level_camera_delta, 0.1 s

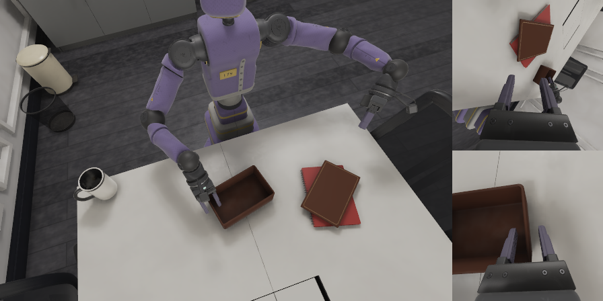R -98 776 220, 33 76 -56, -86 -1 -51, 36. L 402 668 448, -40 68 -62, -37 -73 -57, 42. Camera 826, -6 87 48, 100 7 0

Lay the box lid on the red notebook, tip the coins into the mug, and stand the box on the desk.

R497491504500500500504 L500500500
